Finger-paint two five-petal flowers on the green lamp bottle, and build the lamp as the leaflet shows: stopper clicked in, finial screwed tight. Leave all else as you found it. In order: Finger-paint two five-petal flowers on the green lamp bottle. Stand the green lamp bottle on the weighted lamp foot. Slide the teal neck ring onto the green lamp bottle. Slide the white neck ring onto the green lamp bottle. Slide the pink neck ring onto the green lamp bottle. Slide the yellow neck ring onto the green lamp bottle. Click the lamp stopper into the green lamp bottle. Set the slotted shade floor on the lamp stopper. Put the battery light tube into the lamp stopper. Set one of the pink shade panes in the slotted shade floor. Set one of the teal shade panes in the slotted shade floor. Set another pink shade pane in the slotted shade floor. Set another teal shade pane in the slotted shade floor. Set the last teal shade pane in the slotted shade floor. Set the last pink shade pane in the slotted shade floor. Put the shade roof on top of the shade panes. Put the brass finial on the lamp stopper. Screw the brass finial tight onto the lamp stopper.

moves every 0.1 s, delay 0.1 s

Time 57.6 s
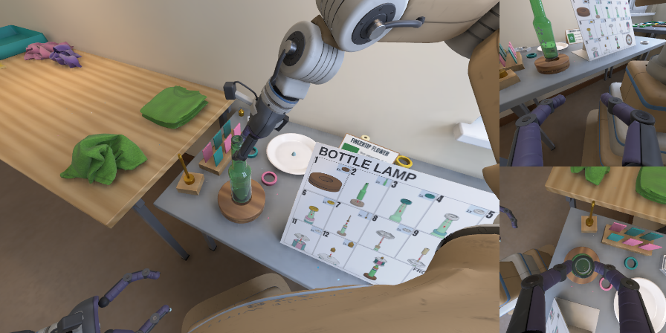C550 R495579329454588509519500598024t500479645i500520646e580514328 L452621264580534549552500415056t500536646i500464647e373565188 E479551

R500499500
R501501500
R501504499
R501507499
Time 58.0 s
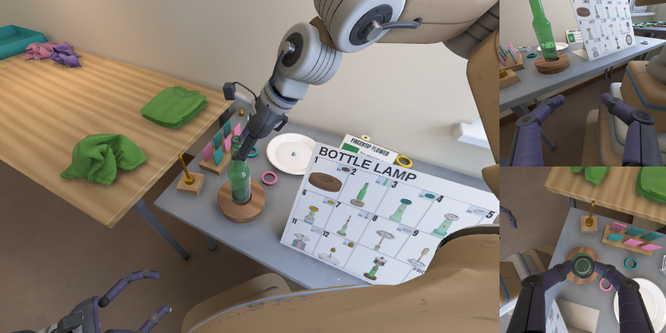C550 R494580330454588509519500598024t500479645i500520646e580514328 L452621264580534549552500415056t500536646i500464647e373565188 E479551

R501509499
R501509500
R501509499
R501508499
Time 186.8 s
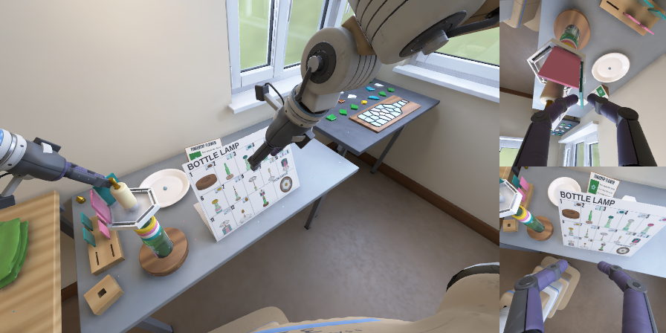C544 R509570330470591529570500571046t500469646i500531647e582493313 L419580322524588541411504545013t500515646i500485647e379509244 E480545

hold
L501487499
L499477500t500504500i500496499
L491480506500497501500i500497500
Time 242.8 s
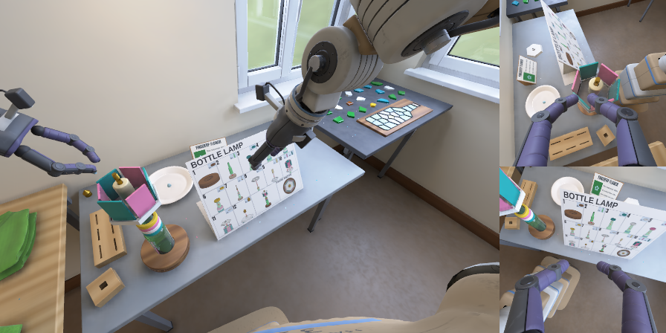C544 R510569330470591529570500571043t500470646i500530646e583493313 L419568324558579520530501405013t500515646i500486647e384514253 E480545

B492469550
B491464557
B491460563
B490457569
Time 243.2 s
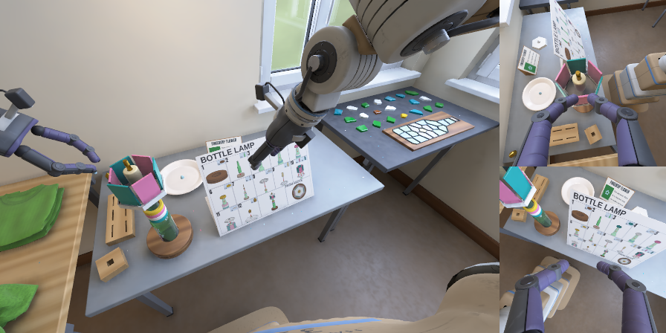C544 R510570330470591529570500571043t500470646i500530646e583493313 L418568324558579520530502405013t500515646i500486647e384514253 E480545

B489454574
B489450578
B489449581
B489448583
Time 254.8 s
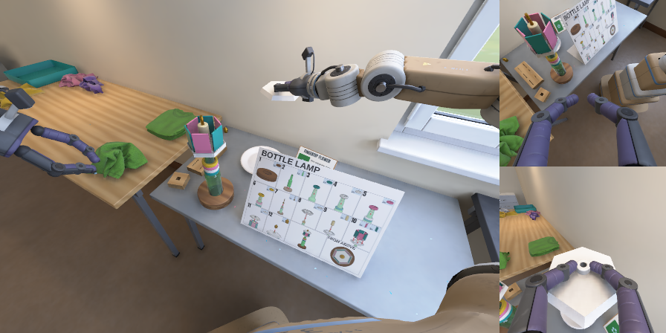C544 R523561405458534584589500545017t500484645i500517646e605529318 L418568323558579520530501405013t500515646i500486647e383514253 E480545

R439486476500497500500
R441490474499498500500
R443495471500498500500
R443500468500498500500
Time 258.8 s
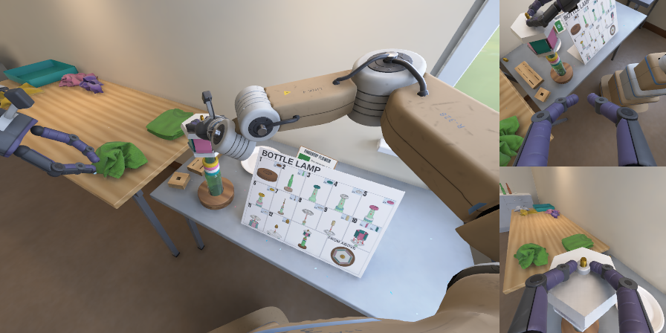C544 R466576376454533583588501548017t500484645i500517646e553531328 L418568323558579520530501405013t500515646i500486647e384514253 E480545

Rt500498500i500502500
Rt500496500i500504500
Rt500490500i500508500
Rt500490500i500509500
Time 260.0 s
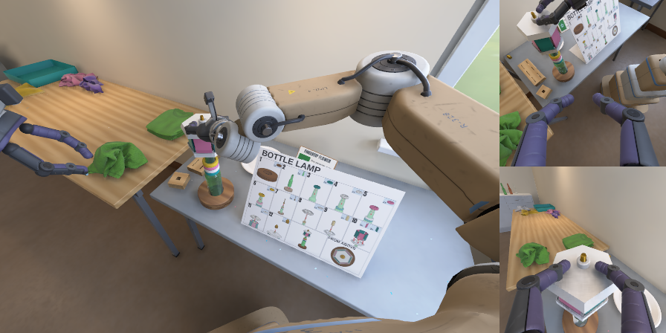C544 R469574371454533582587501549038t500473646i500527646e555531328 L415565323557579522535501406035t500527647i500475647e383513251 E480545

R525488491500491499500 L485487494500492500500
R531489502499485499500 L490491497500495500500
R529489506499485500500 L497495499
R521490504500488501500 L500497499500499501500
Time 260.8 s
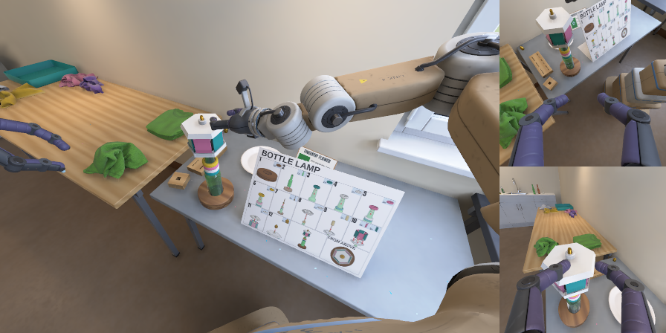C544 R482568370437534570575501566037t500473646i500527646e582525327 L408561322554579529545501411046t500531646i500469647e379510245 E480545

hold
hold
B500501497
B501504491
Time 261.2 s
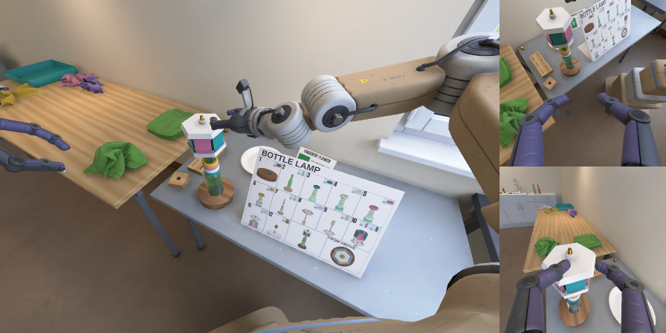C544 R482568370437534570574501567037t500473646i500527646e582525327 L408561321554579528545502411046t500531646i500469647e379510245 E480545

B502508485
B503511478
B504513471
B505516465
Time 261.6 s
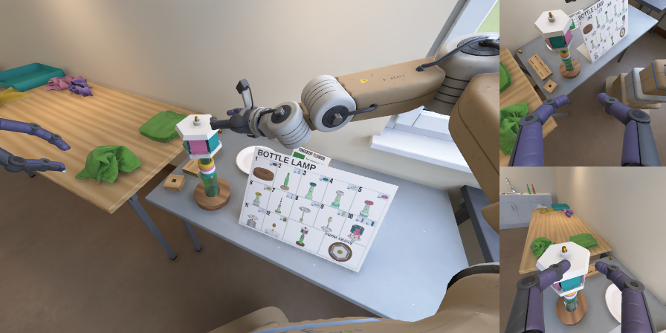C544 R482568370437534570574501567037t500473646i500527646e582525327 L408561322554579528545501411046t500531646i500469647e379510246 E480545

B506519459
B507522453
B508525448
B509527443
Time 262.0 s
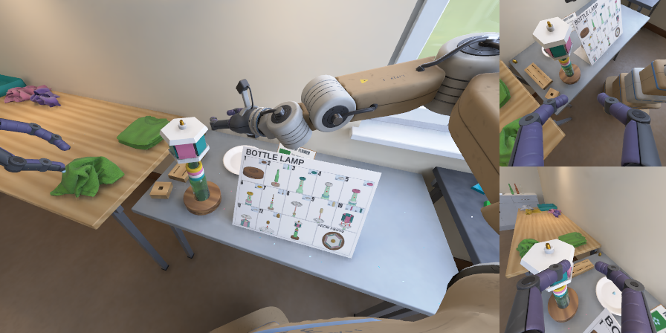C544 R482568370437534570574501567037t500473646i500527646e582525329 L408561322554579528545501411046t500531646i500469647e380510243 E480545

B510528438
B510531433
B511533429
B512534427
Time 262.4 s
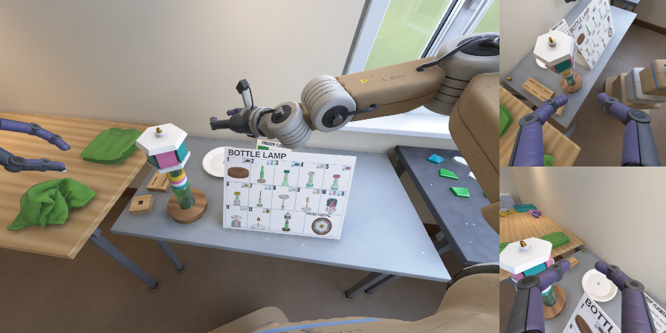C544 R482568370437534570574501567037t500473646i500527646e582525327 L408561322554579528545501411046t500531646i500469647e379510246 E480545

B513536422
B513537420
B513538418
B514539415
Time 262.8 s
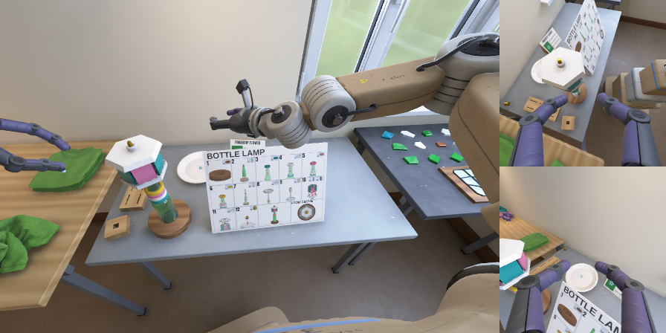C544 R482568370437534570574501567037t500473646i500527646e581525330 L408561322554579528545501411046t500531646i500469647e381510242 E480545

B514538416
B514540414
B513540415
B514539415
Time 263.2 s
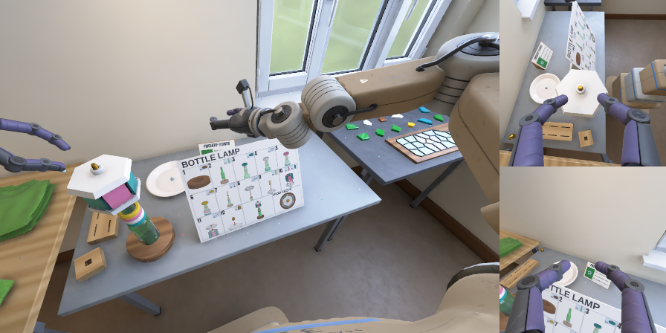C544 R482568370437534570574501567037t500473646i500527646e583525327 L408561322554579528545501411046t500531646i500469647e380510246 E480545

B514539415
B513538418
B513538418
B513536422
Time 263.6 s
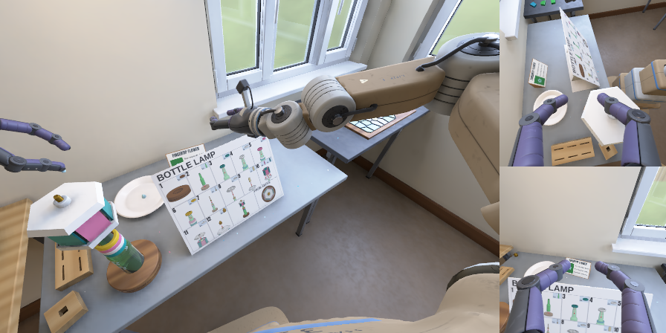C544 R482568370437534570574501567037t500473646i500527646e583525327 L408561322554579528545501411046t500531646i500469647e380510246 E480545

B512535425
B512534427
B511532431
B510530436
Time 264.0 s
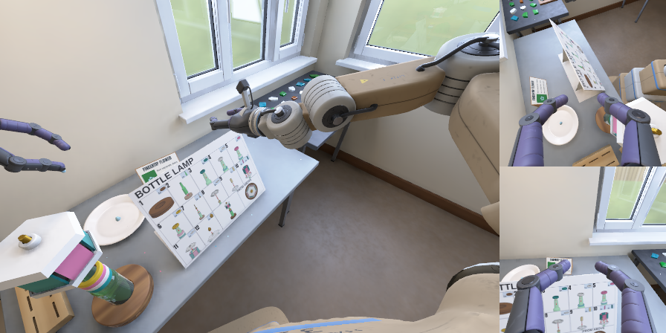C544 R482568370437534570574501567037t500473646i500527646e583525327 L408561322554579528545501410046t500531646i500469647e380510246 E480545

B509527441
B508525446
B507523450
B506520458
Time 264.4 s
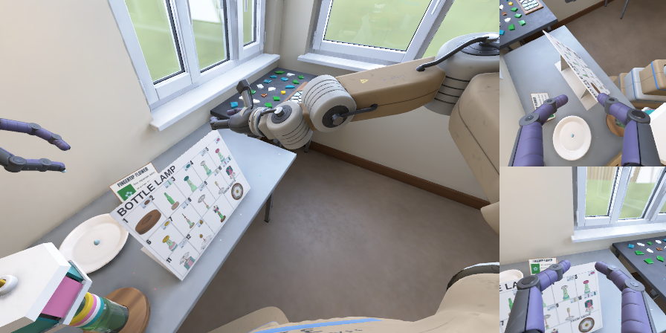C544 R482568370437534570574501567037t500473646i500527646e582525328 L408561321554579528545501410046t500531646i500469647e380510243 E480545

B506518462
B505514469
B503511475
B502509482
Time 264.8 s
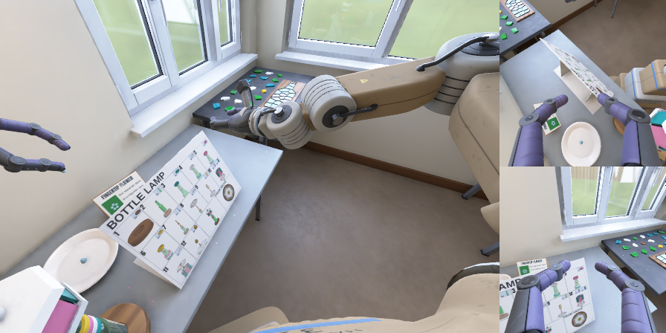C544 R482568370437534570574501567037t500473646i500527646e583525327 L408561321554579528545501411046t500531646i500469647e380510245 E480545

B502506489
hold
hold
hold
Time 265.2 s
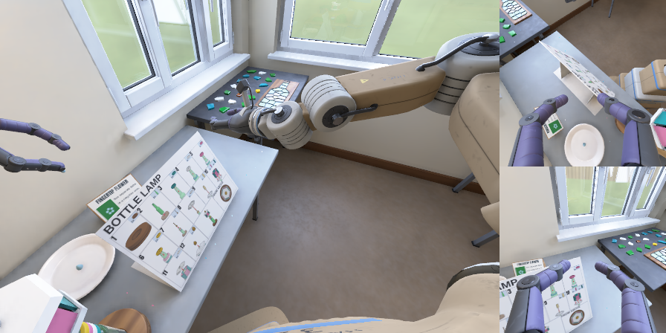C544 R482568370437534570574501567037t500473646i500527646e583525327 L408561321554579528545501411046t500531646i500469647e380510245 E480545

hold
hold
hold
E506501
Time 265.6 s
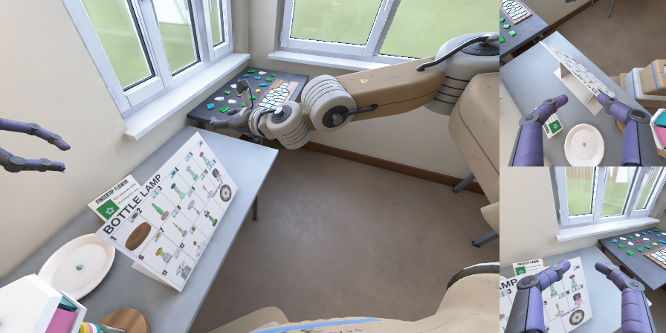C544 R482568370437534570574501567037t500473646i500527646e583525327 L408561321554579528545501411046t500531646i500469647e379510245 E480545

E526505
E556510
E590515
E619520
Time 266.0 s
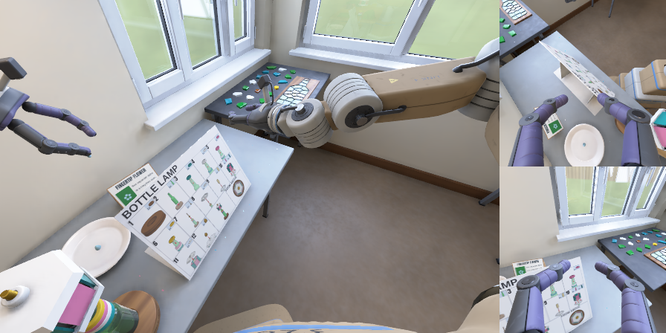C546 R501568372447534578583501556037t500473646i500527646e595525316 L421560334558579521532501405046t500531646i500469647e382510262 E488546

E637523
E641524
E632522
E610518
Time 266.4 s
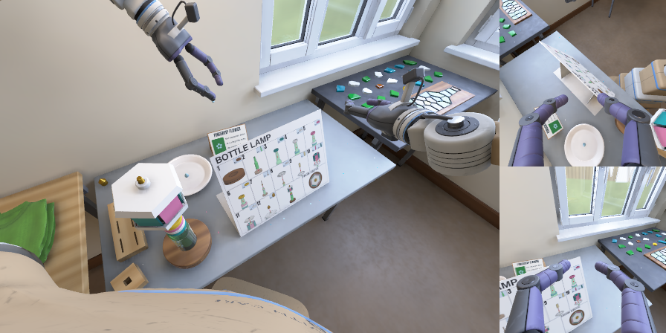C552 R585566346504534594600501496037t500473646i500527646e626523245 L498559363559579482469501405046t500531646i500469647e424508329 E525552

E577513
hold
hold
hold
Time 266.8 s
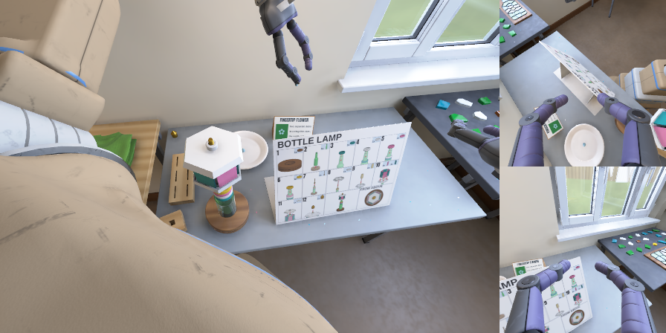C554 R611565322528534590595501470037t500473646i500527646e625522214 L531558361552579468446501416046t500531646i500469647e451507346 E539555

hold
hold
hold
hold
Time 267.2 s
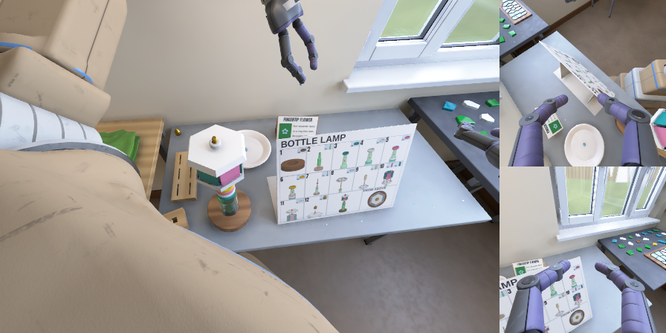C554 R612565320529534590595501469037t500473646i500527646e625522212 L533558360552579467445501416046t500531646i500469647e452507347 E540555

L490505501503505499500
L480513505506512498500
L468522510510521497500
L460528513514528497500
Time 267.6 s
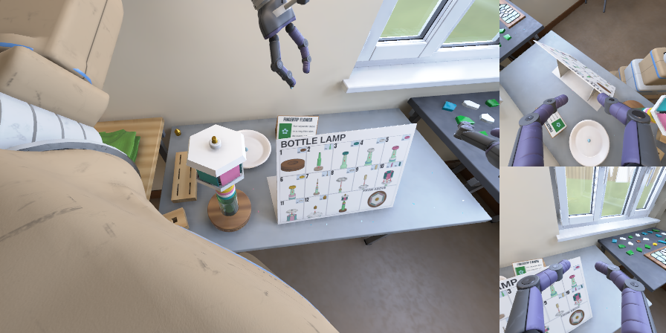C554 R612565320529534590595501469037t500473646i500527646e625522212 L525564363548581465431510428046t500531646i500469647e449508347 E540555

L455532515518534497500
L453533515521539499500
L452534515524542502500
L454533516526542505500e499498499
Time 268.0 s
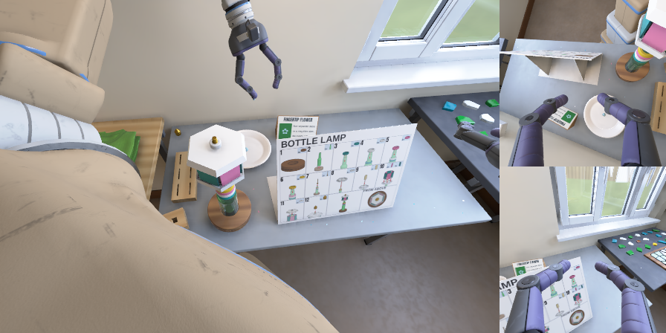C554 R612565320529534590595501469037t500473646i500527646e625522212 L505579370531590469406526480046t500531646i500469647e447506346 E540555

L453532517527543508500e496500500
L453531518526544511500e494503501
L454530521524544514500e493507502
L454530523523544516500e492511504
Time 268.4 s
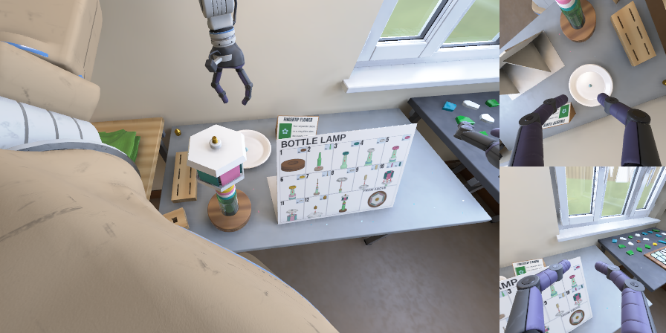C554 R612565320529534590595501469037t500473646i500527646e625522212 L483593380505600493413507549046t500531646i500469647e442508347 E540555

L455528526519544518500e493514504
L455528528516545519500e493517505
L455528528512545520500e491521505
L455528527508544520500e485529505
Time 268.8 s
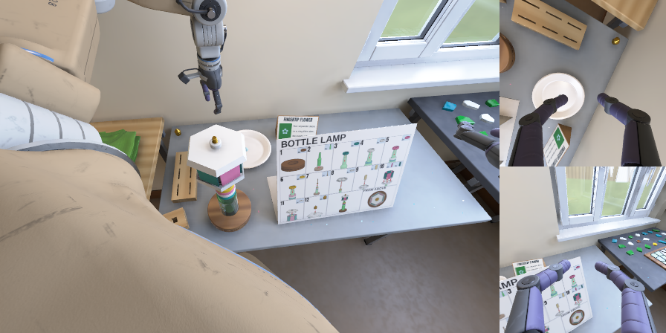C554 R612565321529534590595501469037t500473646i500527646e625522212 L463606392483597520464475590046t500531646i500469647e437515349 E540555

L453530526504543519500e480535504
L453531524500542518500e475534500
L453532521496541516500e474533497
L452534519494539515500e476530495
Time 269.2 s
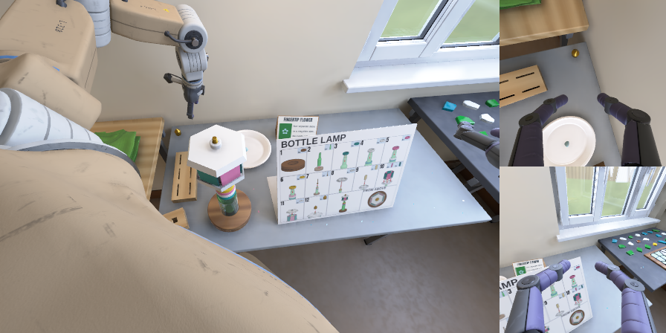C554 R612565320529534590595501469037t500473646i500527646e625522212 L443621403475591532531476592046t500531646i500469647e427529349 E540555

Re500503501 L452535517492536512500e482528494
L454534515491533510500e489525495
L458533513492528508500e497526497
L465531510493521505500e506524499
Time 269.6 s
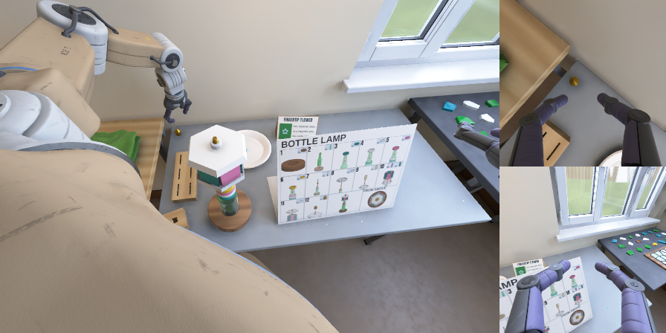C554 R612566320529534590595501469037t500473646i500527646e625523212 L423637410476592530573497568046t500531646i500469647e422541347 E540555

L480526506497512502500
L492520503
L498510499
hold
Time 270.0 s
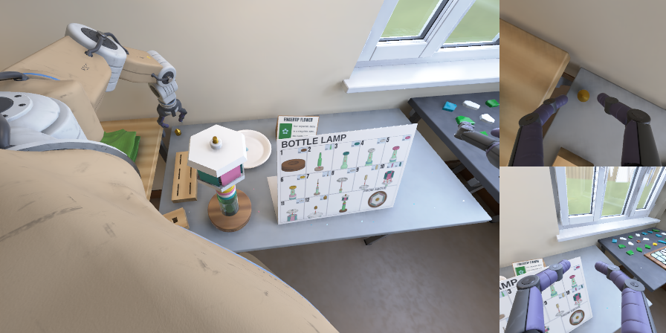C554 R612565320529534590595501469037t500473646i500527646e625523212 L417646411477593530580500560046t500531646i500469647e425547347 E540555

hold
hold
hold
L501498499
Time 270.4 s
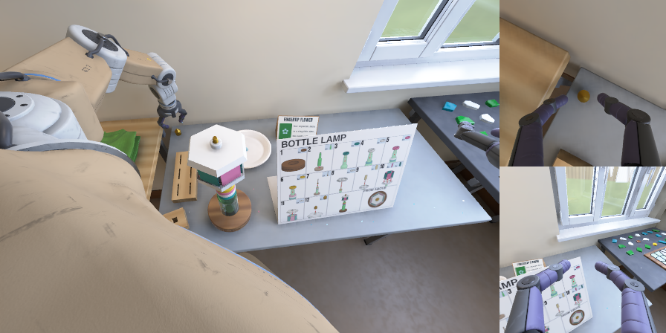C554 R612565320529534590595501469037t500473646i500527646e625523212 L417646411478593530580500560046t500531646i500469647e424547347 E540555

L501497499
L501497499
hold
hold
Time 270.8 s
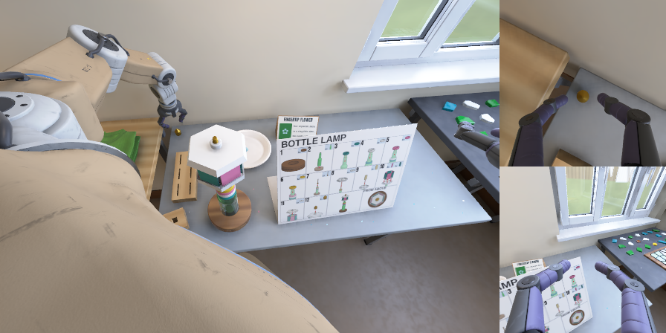C554 R612565320529534590595501469037t500473646i500527646e625523212 L417646412478593530580500560046t500531646i500469647e425547347 E540555

L500507499
L500516499
L501521499500500500500
L500522498
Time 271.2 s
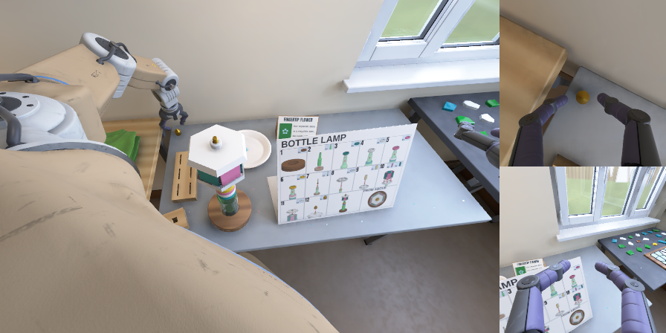C554 R612565320529534590595501469037t500473646i500527646e625523212 L417652412478593530580500560046t500531646i500469647e429552347 E540555

L500519498
L501513498
L501506498
hold
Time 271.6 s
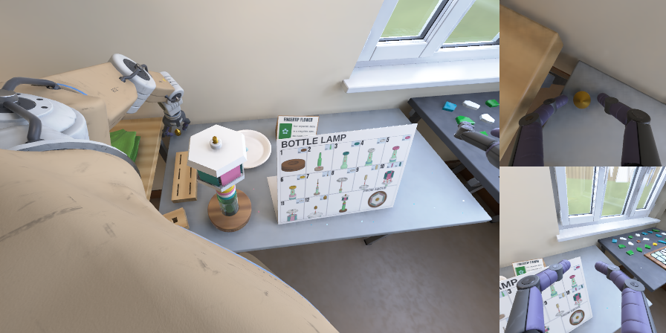C554 R612565320529534590595501469037t500473646i500527646e625523212 L418659412478593530580500560046t500531646i500469647e434560346 E540555

hold
Lt500494500i500505500
hold
Lt500494500i500505500
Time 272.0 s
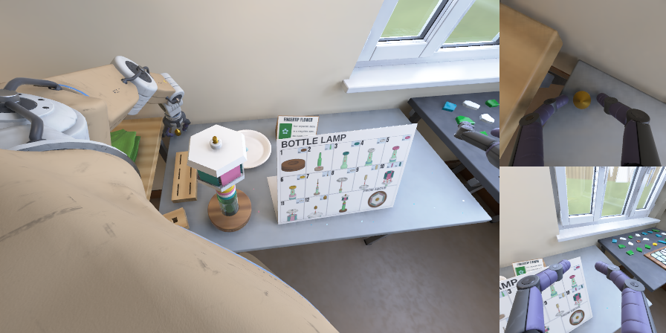C554 R612565320529534590595501469037t500473646i500527646e625523212 L418659412478593530580500560039t500527646i500472647e434560346 E540555

Lt500494500i500506500
Lt500494500i500505500
Lt500494500i500505500
Lt500494500i500506500
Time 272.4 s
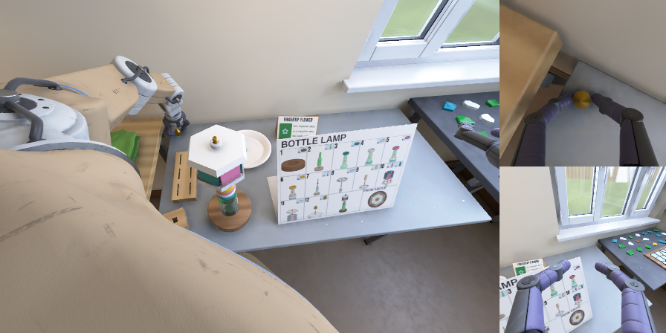C554 R612565320529534590595501469037t500473646i500527646e625523212 L418659412478593530580500560026t500520646i500477647e434560346 E540555

Lt500494500i500505500
Lt500498499i500502499
Lt500494497i500509497
Lt500490495i500516493
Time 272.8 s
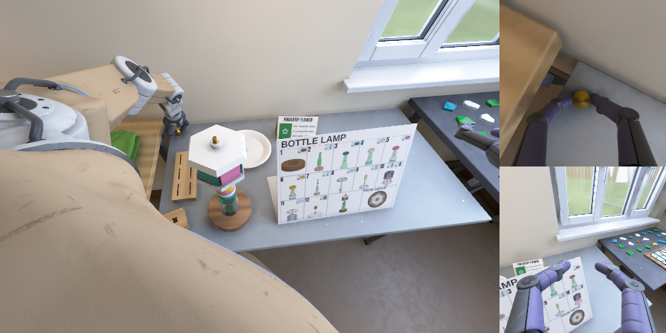C554 R612565320529534590595501469037t500473646i500527646e625523212 L417659412478593530580500560023t500518646i500479647e434560346 E540555

Lt500486494i500521492
L500497498t500487495
Li500519493
hold
